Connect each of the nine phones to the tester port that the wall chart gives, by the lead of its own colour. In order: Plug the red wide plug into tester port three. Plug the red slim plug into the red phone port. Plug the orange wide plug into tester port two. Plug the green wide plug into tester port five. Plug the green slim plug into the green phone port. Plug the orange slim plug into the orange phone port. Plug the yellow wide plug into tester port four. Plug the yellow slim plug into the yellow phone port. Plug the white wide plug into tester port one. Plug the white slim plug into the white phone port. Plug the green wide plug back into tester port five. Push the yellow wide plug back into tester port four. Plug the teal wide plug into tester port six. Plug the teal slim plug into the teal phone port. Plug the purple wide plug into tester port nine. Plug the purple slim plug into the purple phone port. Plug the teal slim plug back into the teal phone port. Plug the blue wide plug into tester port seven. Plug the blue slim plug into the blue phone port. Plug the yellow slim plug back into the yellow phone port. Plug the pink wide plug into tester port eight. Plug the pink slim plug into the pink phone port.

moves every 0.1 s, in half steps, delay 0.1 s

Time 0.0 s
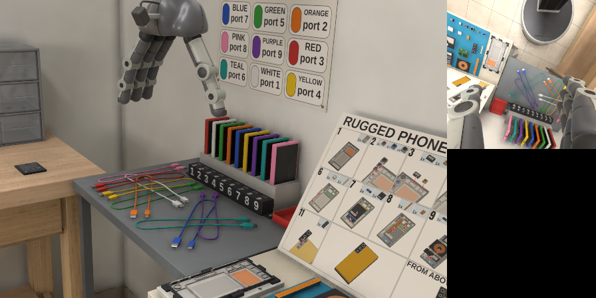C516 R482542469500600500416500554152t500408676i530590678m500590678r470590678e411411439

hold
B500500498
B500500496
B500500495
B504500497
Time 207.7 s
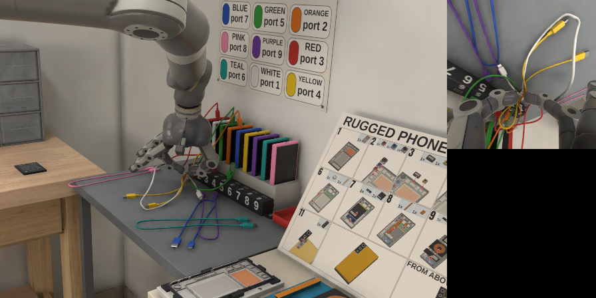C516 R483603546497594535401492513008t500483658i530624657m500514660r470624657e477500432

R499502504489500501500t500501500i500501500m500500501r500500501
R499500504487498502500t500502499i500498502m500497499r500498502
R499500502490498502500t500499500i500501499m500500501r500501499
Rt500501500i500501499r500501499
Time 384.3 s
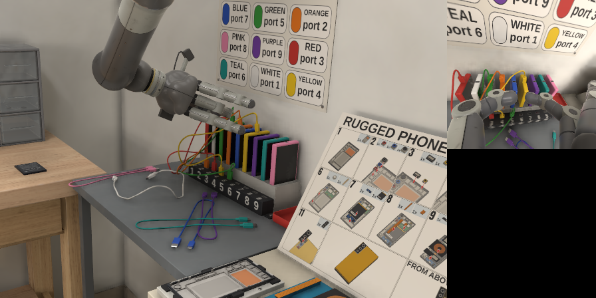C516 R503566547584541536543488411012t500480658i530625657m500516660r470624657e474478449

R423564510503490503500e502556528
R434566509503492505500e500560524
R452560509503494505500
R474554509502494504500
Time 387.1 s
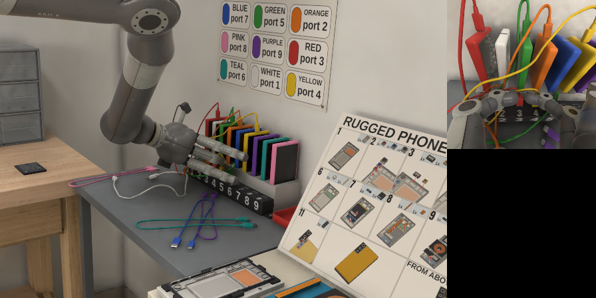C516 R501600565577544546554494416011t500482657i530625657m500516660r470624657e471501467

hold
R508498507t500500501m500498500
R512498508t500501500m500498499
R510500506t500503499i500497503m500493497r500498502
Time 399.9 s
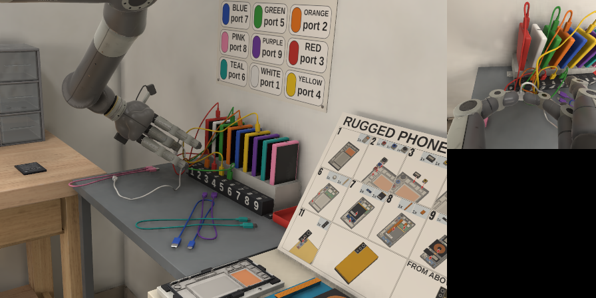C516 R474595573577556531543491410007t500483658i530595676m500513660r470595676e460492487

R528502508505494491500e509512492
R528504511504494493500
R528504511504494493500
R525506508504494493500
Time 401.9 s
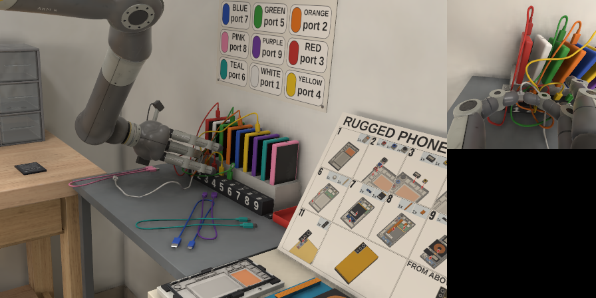C516 R486600575582536545552486416007t500483658i530595676m500513660r470595676e461501486

R511500515
R508500515e501504498
Re503504497
R500496500
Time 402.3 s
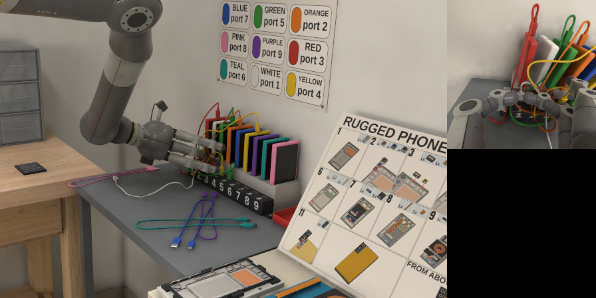C516 R488601578582537545552486416007t500483658i530595676m500513660r470595676e460502487

hold
hold
hold
R500502500
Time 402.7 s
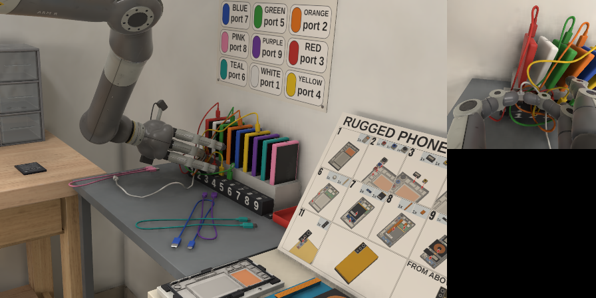C516 R488600578582537545552486416007t500483658i530595676m500513660r470595676e460501487

R497504500
R499504502
R502504501
R502506501
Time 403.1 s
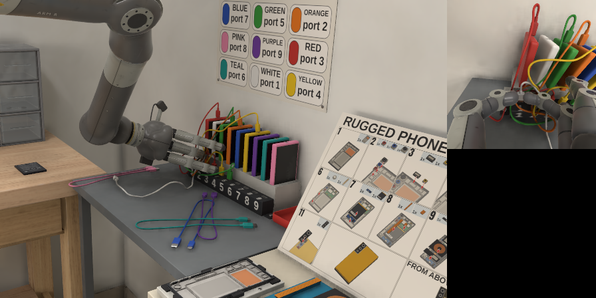C516 R488601578582536545552486416007t500483658i530595676m500513660r470595676e460502487

R502506501
R502504501
hold
hold
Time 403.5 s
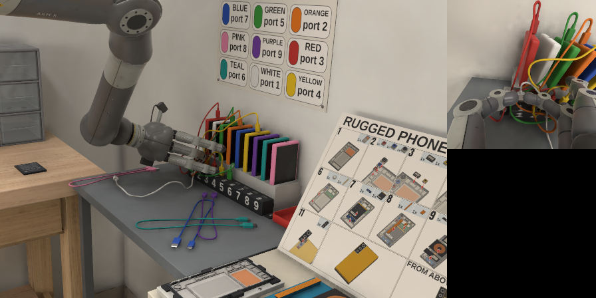C516 R488601578582536545552486416007t500483658i530595676m500513660r470595676e460503488

R503504500500496500500t500516491m500476485
R501506498500490500500t500517490m500475484
R501508498500490500500
R504510498500490500500t500517489m500474483
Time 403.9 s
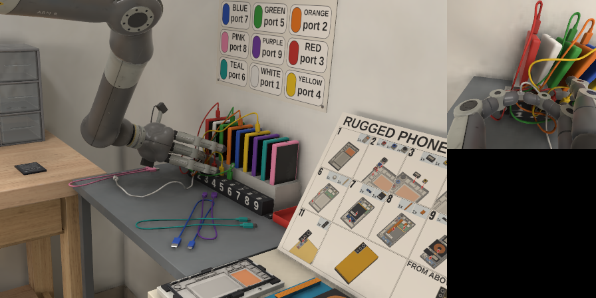C516 R488601578580536548556486418007t500483659i530596676m500513660r470595676e460502487

R506512500
R506514500500496503500
R504516501
R504518501
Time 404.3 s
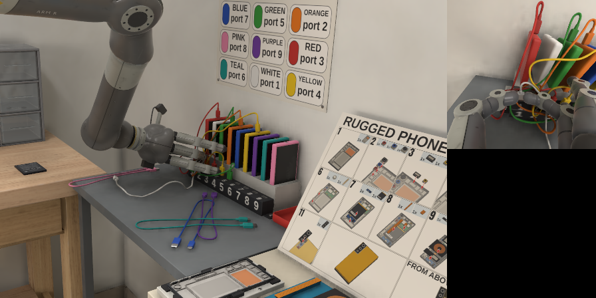C516 R487602578579535550558485420007t500483659i530597675m500513660r470596676e461502486

hold
hold
R506520500
hold
R507522501
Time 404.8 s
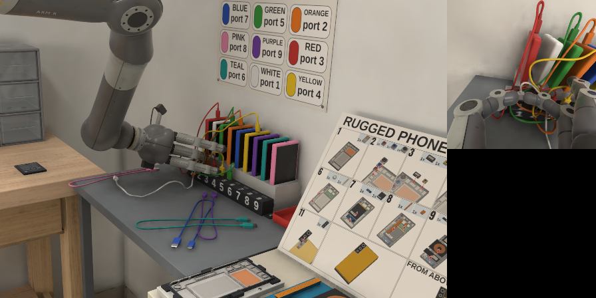C516 R487602578579535550558485420007t500483659i530597675m500513660r470596675e461502486

hold
hold
hold
R504518501
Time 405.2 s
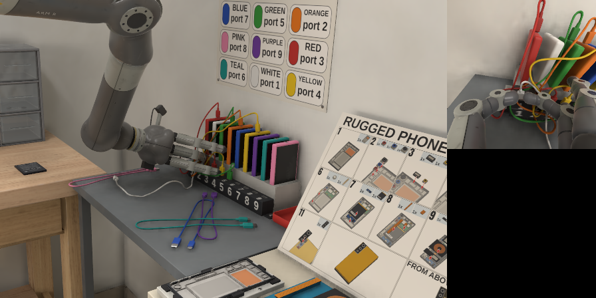C516 R487603578579535550557484420007t500483659i530597675m500513660r470596675e460503487

hold
hold
hold
hold
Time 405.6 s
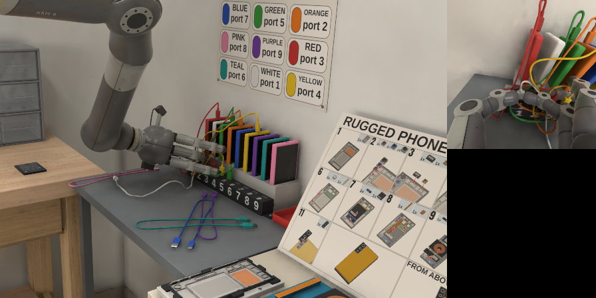C516 R487603578579535550557483420006t500483659i530598675m500513660r470597675e460503487

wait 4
R506516500
R506518500
R506520500
hold
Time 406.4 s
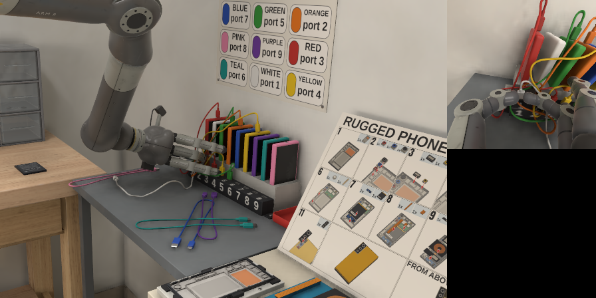C516 R487603578579535549557483420006t500483659i530598675m500513660r470597675e460503487

R506520500
hold
hold
hold
hold
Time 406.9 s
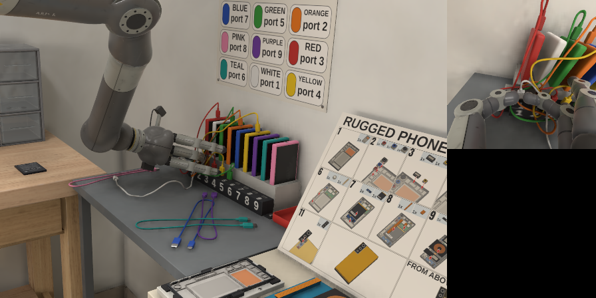C516 R487603578580535549557482420006t500484659i530598675m500513660r470597675e460503487

R503516500t500517489
R501514498t500513492i500504498m500481488r500505498
Rt500504496i500514492m500493495r500512493
R501514498t500498498i500523485m500502499r500520488
Rt500497499i500522485m500504500r500524484
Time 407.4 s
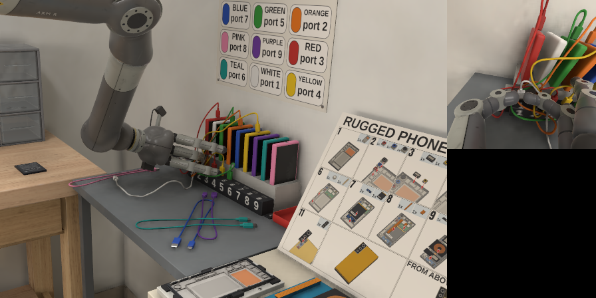C516 R487603578579536550558483420006t500484659i530606670m500514660r470603672e460503487

R501508498r500520485
R498494499i500506495r500515487
R498482499503500503500m500502500
R500478500502502504500r500506494
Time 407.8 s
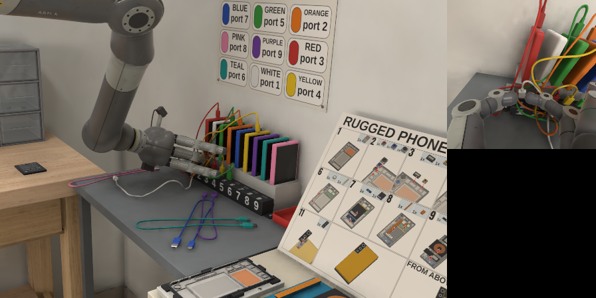C516 R487603578578536551559485420012t500481658i530624658m500517660r470626656e461502486

R504478501502504504500m500501500r500503497
R509484502502506507500r500501499
R512492505502508510500m500500501r500499500
R516494506502508513500m500499501r500498501
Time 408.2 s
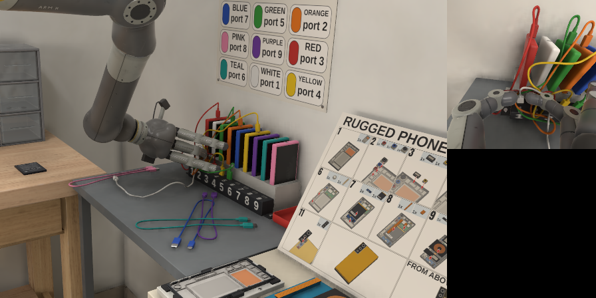C516 R488599578578539549557489418013t500481658i530624657m500517660r470629652e462498485

R515496505501508511500r500497503
R509496502500506506500r500498503
hold
R502500501r500498502
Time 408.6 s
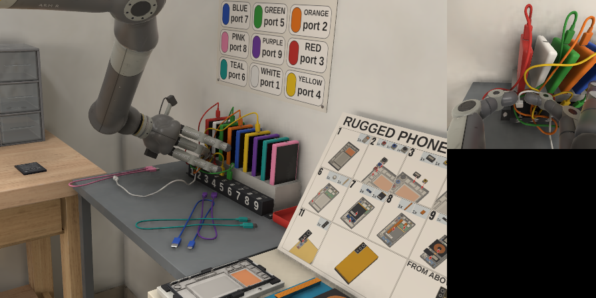C516 R490599579578544545553494415011t500481658i530624657m500516660r470627655e462497485

hold
Rm500501500
Rt500501500m500499500
R500502500t500502499m500498499
R497502497t500506497i500496503m500491495r500498502
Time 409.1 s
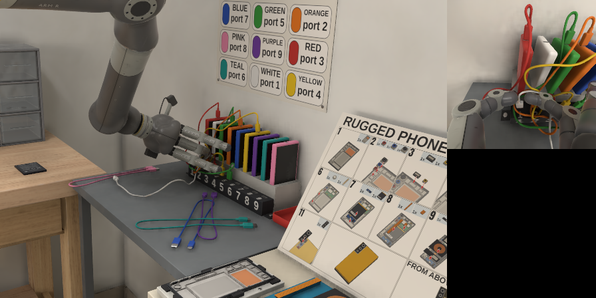C516 R491599579578544545553493415011t500481658i530624657m500515660r470624658e462497485

R497502497t500502499i500499500m500497499r500500499
R498504499t500506497i500496504m500491496r500498502
R500504500t500510495i500493505m500486493r500495504
R500506500r500493506
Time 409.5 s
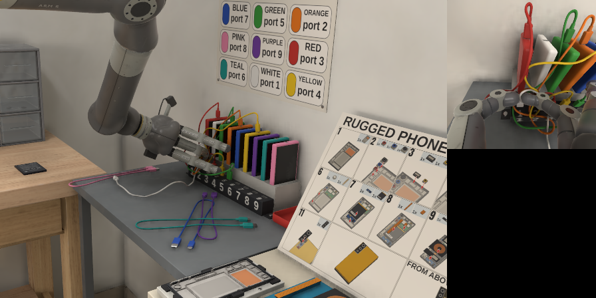C516 R490599579578544545553493415000t500485656i530622659m500509657r470620661e462497485

R500508500t500507498i500490508m500491496r500492506
R503510500t500504500i500491506m500496499r500489507
R506514500t500500501i500491506m500501502
R506516500t500499502i500498501m500503503
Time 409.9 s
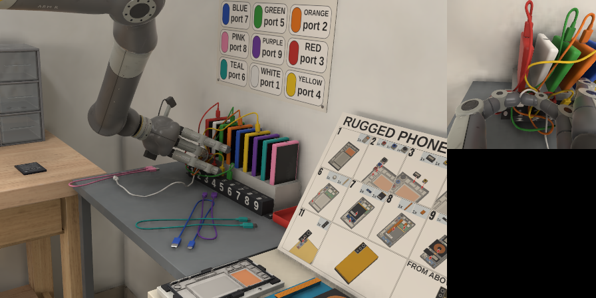C516 R490600579578543545553494415000t500487656i530611668m500507657r470608670e462498485

R507520501i500503498r500500499
R507520501i500507495r500506496
R507520498i500506495r500510494
R507522498i500506495m500500501r500510493
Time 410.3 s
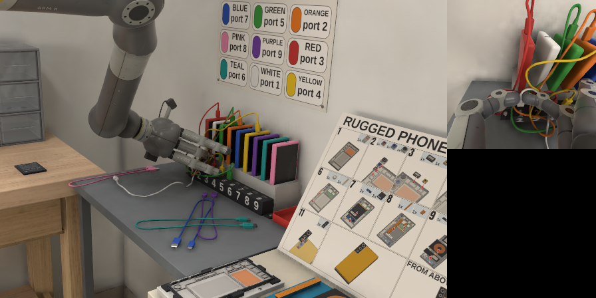C516 R491601579578543545553493415001t500485657i530616665m500510659r470609669e461499486

R504522498i500506495r500507494
Rr500506495
Rt500500501i500505495r500507494
Rm500500501r500507494
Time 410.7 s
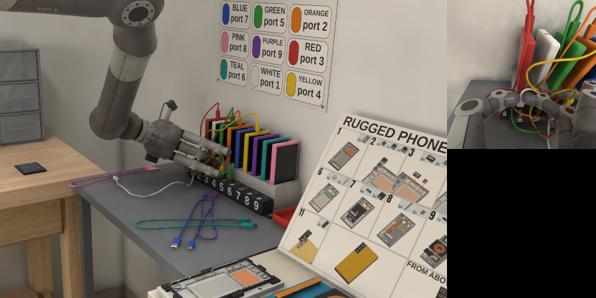C516 R491602579578543545553493415001t500486657i530619662m500511659r470616664e461499486

Ri500503497
Ri500505496
Rr500505496
hold
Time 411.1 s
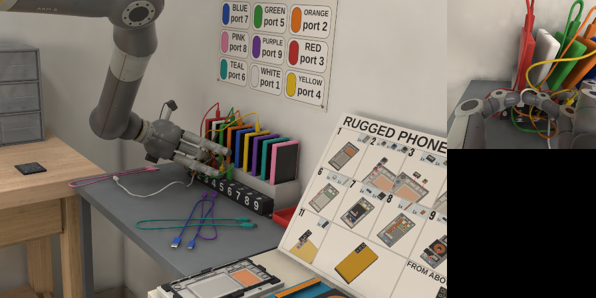C516 R491602579578543545553493415001t500486657i530619662m500511659r470619662e461499486

hold
hold
hold
hold
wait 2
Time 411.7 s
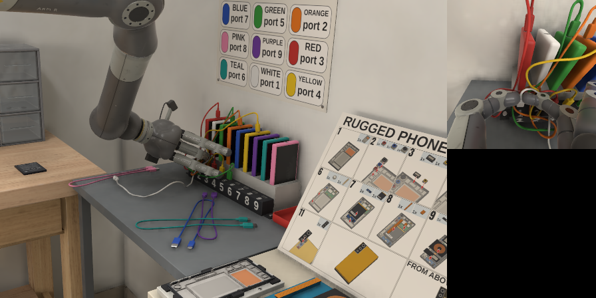C516 R491602579578543546553494415001t500486657i530623659m500511659r470623659e461499486

hold
hold
hold
hold
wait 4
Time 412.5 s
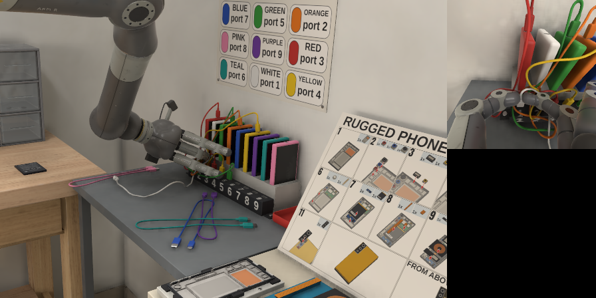C516 R491602579578543546553494415001t500486657i530623659m500511659r470623659e461499486

hold
hold
hold
hold
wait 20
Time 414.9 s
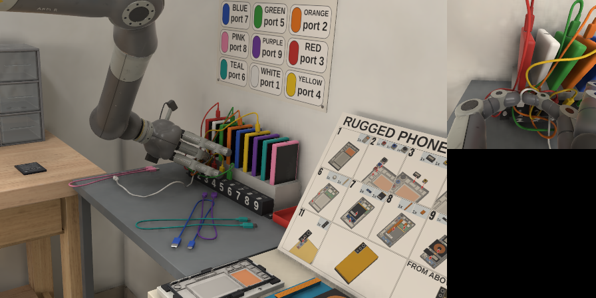C516 R491602579578543546553494415001t500486657i530623659m500511659r470623659e461499486

hold
hold
hold
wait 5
R501508498m500501501
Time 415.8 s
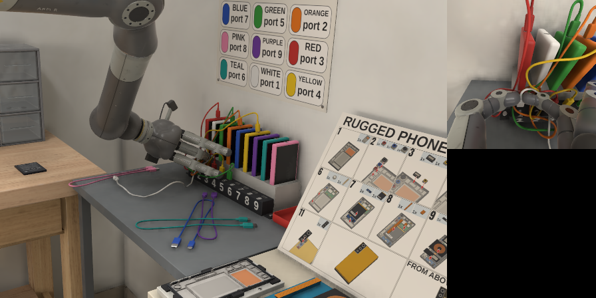C516 R491602579578543546553494415001t500486657i530623659m500511659r470623659e461499486

R500502500t500498501i500501499m500502501r500501499
R500502500t500497501i500502498m500505501r500502498
Rt500496501m500505501
Rt500496501i500503497m500505501
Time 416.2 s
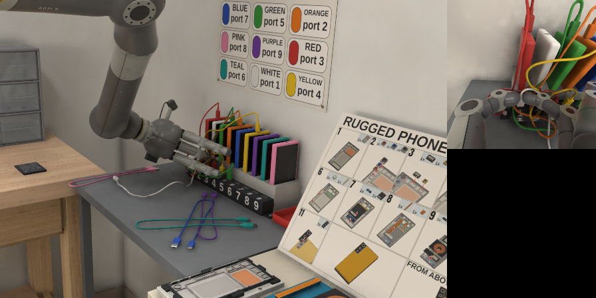C516 R491602579578544545553493415004t500485657i530623659m500512659r470623658e461499486

R498498499t500496501m500505502
R487490491498506506500r500501499
R472480484494516513500m500504501
R466472481489524522500t500501500r500502498
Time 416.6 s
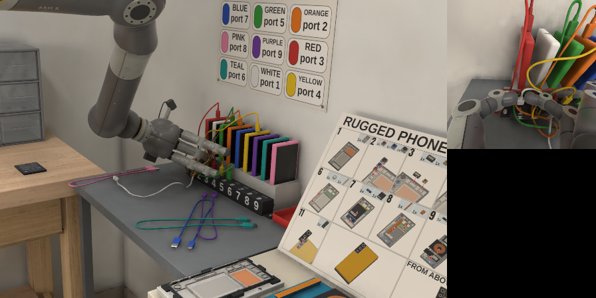C516 R489601578578546544552494415012t500481658i530622659m500516660r470624658e461498485

R466472484488530529500t500501500m500500499e496468505
R463470484487536534500m500499500e493472508
R459468480484540537500m500498500r500505496e490472512
R453468484486542541500
